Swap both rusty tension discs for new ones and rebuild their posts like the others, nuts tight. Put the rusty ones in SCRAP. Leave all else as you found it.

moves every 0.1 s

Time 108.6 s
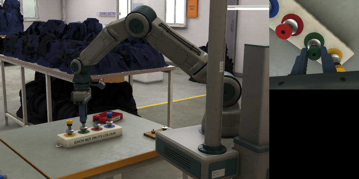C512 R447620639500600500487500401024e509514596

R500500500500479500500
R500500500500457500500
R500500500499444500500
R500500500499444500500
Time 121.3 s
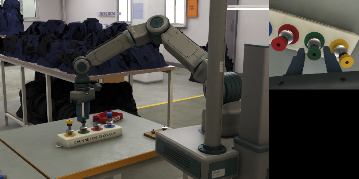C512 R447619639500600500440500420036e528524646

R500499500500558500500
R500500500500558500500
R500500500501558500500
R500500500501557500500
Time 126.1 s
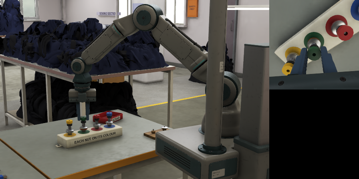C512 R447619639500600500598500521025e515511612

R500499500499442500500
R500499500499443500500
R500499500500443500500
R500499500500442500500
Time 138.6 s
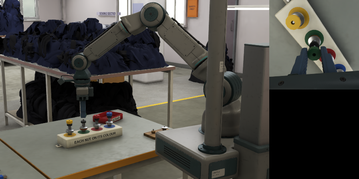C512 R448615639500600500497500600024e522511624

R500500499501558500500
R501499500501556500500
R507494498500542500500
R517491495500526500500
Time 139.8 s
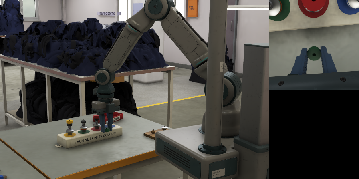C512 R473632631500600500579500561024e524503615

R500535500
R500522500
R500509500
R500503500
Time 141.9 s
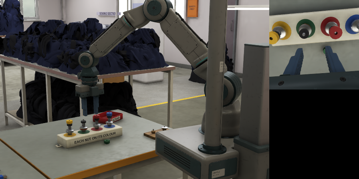C512 R453613637500600500579500561042e525504615

R471506510
R485507506
hold
hold
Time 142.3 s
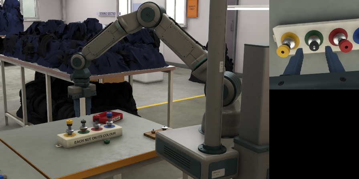C512 R447615639500600500579500561042e519510617

hold
hold
hold
R500506500
R500514500
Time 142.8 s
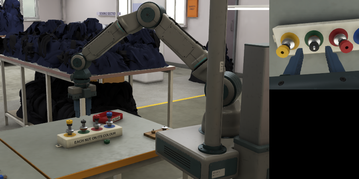C512 R447616639500600500579500561042e519510617

R501524500
R501529500
R501526500
R500519500
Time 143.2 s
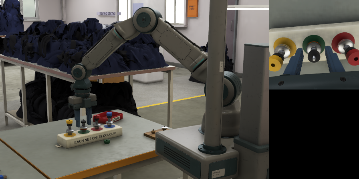C512 R447627639500600500579500561042e515514619

R500509500
hold
hold
R500499500500500500460
R500500500500500500460
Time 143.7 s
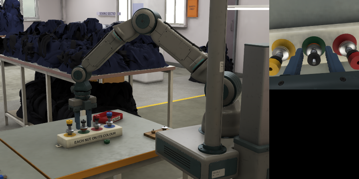C512 R447628639500600500579500561031e514516619

R500500500500500500469
hold
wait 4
R500495500
R500489500
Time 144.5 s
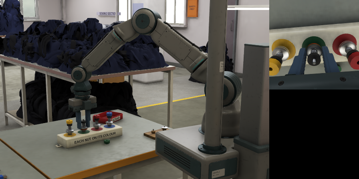C512 R447628639500600500579500561030e514515619

R500481500
R500477500
R500474500
R501474500
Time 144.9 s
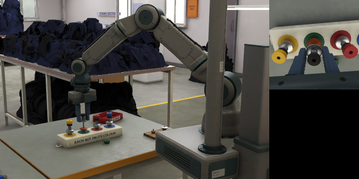C512 R447620639500600500579500561030e517511618

R503479498
R504485495
R507493489
R511497484
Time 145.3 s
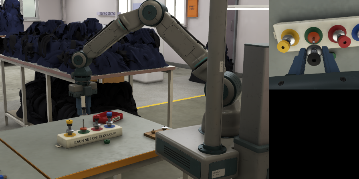C512 R449612637500600500579500561030e521507616

R516501479
R518503476
R519508475
R517513477
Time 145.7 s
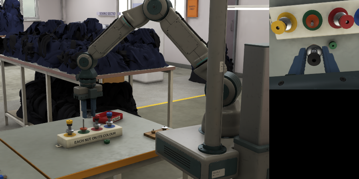C512 R456614628500600500579500561030e524502611

R514520482
R511525487
R507530492
R503532495
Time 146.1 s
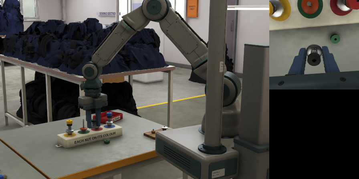C512 R460623622500600500579500561030e522503610

R501533498
R500532500
R500529500
R500525500
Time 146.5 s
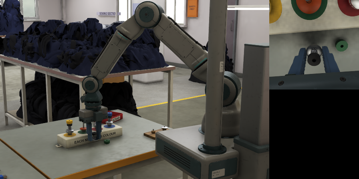C512 R461635622501600500579500561030e516510611

R500519500
R500513500
R500507500
hold
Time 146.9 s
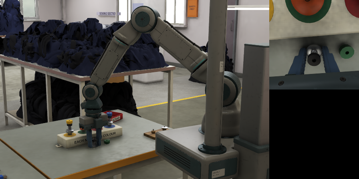C512 R461642622500600500579500561030e513513612

hold
R501501500500500500512
hold
hold
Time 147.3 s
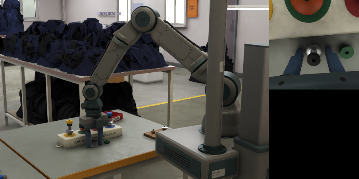C512 R461643622500600500579500561042e513513612

R500500500
R500497500
R500493500
R498482502
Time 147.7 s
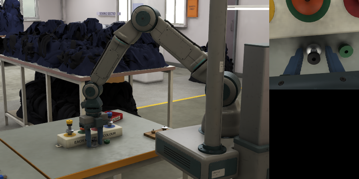C512 R461641622500600500579500561042e514513612

R496468506
R489462516
R480468528
R474481535
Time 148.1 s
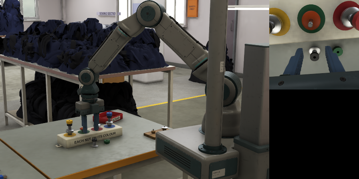C512 R455628630500600500579500561042e518509613

R473493536
R479502528
R488509517
R496511506
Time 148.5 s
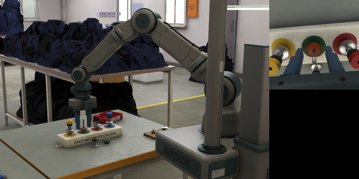C512 R447629639501600500579500561042e514516619

R499506501
hold
R500500500
R500500500500500500460
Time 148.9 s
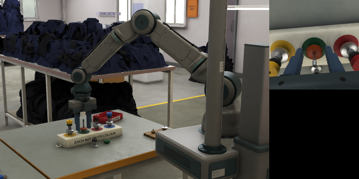C512 R447630639500600500579500561042e514516619

R501500500500500500460
R500500500500500500460
hold
R500500500
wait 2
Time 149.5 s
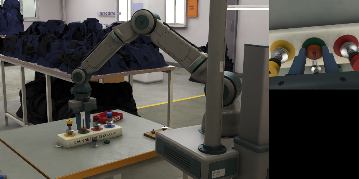C512 R447630639500600500579500561030e514517619

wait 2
R500490500
R500479500
R500466500
R501461501
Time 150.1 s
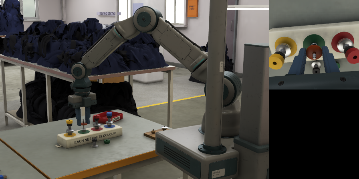C512 R447623639500600500579500561030e516513618

R503468507
R506480516
R510491530
R513497542
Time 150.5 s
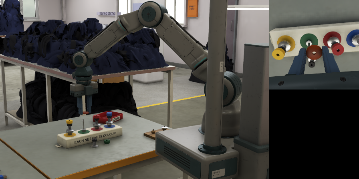C512 R449613645500600500579500562030e521509619

R516500549
R517501552
R517500552
R517500552
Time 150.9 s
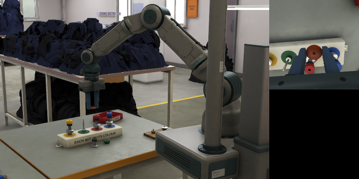C512 R455613666500600500579500561030e524512629

R517500551
R517500552
R518500551
R517501552
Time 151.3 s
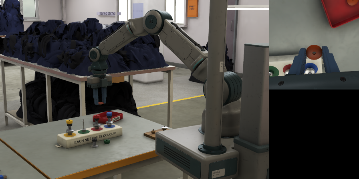C512 R462613687500600500579500561030e526518639

R517505550
R516512548
R513525538
R508536527
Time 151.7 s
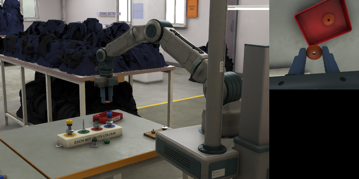C512 R467616704500600500579500561030e528528649

R504536514
R501527506
R501514501
hold
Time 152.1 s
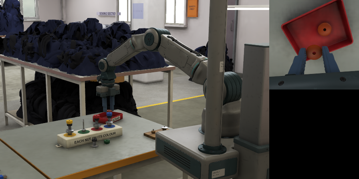C512 R469629710500600500579500561030e526535653

hold
R500500499
hold
R500504500
R500510500
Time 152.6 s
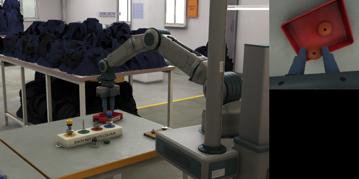C512 R469630710500600500579500561030e526535653

R500518500
R500524500
R500524500
R500519500
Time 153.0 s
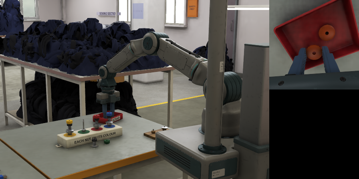C512 R469639710500600500579500561030e525540654

R500510500
R500504500
hold
hold
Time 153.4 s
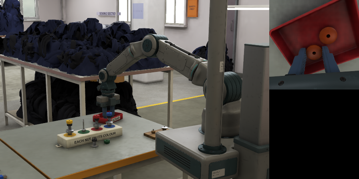C512 R469641710500600500579500561030e524542655

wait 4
R501499500
hold
hold
hold
R500500500500500500510
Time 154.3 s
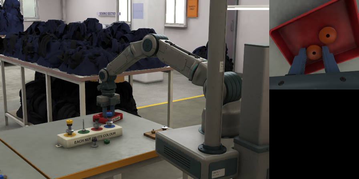C512 R469641710500600500579500561030e524541655

R500500500500500500508
hold
hold
R500499500
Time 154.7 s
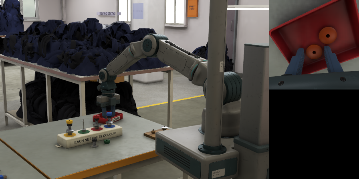C512 R469641710500600500579500561038e524541655

R500495500
R500489500
R500483499
R501478499499500500504
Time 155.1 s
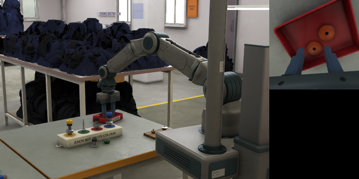C512 R469637710500600500579500561038e525539654

R506475496
R512475492
R524483484
R535492477e524460491
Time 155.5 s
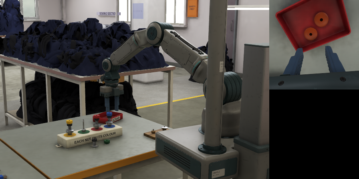C512 R476628705500600500579500561042e529529651

R543499472
R544500470
R544500470500500500500
R544500470
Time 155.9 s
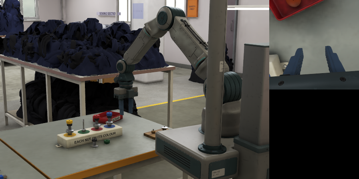C512 R494628694500600500579500561042e540514647

R545500470
R545500470
R544500470
R545500470
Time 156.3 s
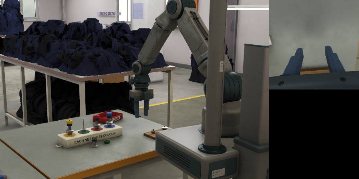C512 R512628682500600500579500561042e549503641

R544500470
R544499470
R542500471
R538501474
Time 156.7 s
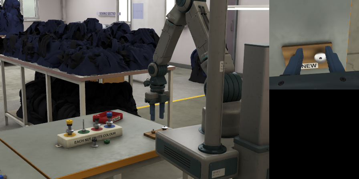C512 R530628671500600500579500561042e557495634

R528504481
R516506489
R507505496
hold
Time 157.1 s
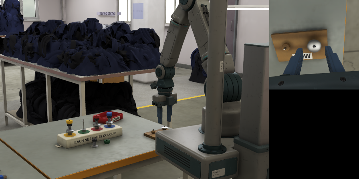C512 R536630667500600500579500561042e561493633

hold
hold
R500507500
R500513500
R500517500
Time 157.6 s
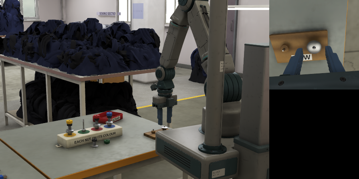C512 R536631667500600500579500561042e559495635

R500515501
R500510500
hold
hold
